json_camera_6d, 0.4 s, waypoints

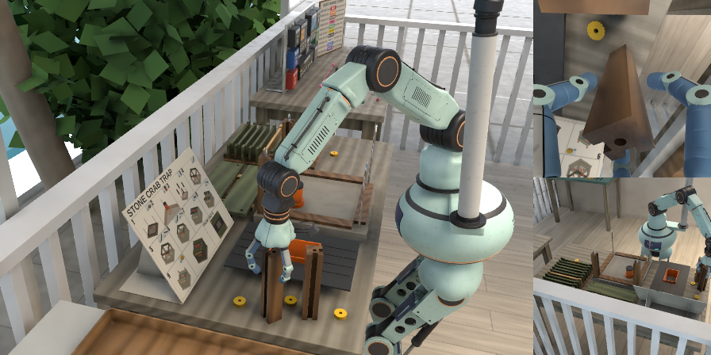R 17 226 1259, -3 88 48, -48 40 -78, 62, tips 0 -39 146, 34 19 146, -34 19 146. Base. Camera 951, 3 -88 -47
{"arm": {"position": [0.017, 0.226, 1.259], "rotation": [0.876, 0.257, -0.409, -0.482, 0.404, -0.778], "gripper": 0.062, "thumb": [0.000, -0.039, 0.146], "index": [0.034, 0.019, 0.146], "middle": [-0.034, 0.019, 0.146]}, "base": [0.000, 0.000, 0.000]}

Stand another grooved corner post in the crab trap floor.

{"arm": {"position": [0.017, 0.226, 1.259], "rotation": [0.876, 0.257, -0.409, -0.481, 0.403, -0.778], "gripper": 0.040, "thumb": [0.000, -0.027, 0.146], "index": [0.024, 0.013, 0.146], "middle": [-0.024, 0.014, 0.146]}, "base": [0.000, 0.000, 0.000]}
